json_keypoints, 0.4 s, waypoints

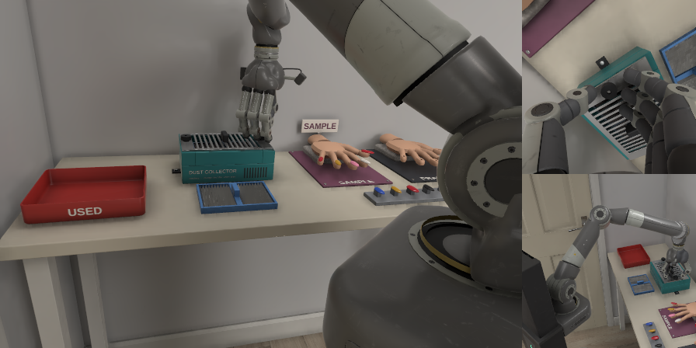R 616 -278 110, 0 0 -100, -32 95 0, 35, tips 0 -30 175, 30 28 178, 0 28 178, -30 28 178. Base. Camera 31 415 347, 60 -71 -37, -75 -66 6
{"arm": {"points": [616.2, -278.0, 229.6, 624.9, -303.9, 109.6, 607.5, -251.6, 109.6], "thumb": [0.0, -30.0, 175.5], "index": [30.3, 28.4, 177.6], "middle": [0.0, 28.4, 177.6], "ring": [-30.3, 28.4, 177.6]}, "base": [0.0, 0.0, 0.000]}

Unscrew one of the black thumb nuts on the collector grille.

{"arm": {"points": [615.6, -278.8, 227.8, 622.8, -298.8, 107.8, 608.4, -258.4, 107.9], "thumb": [0.0, -22.0, 175.5], "index": [30.3, 22.4, 177.3], "middle": [0.0, 22.3, 177.5], "ring": [-30.3, 22.3, 177.3]}}
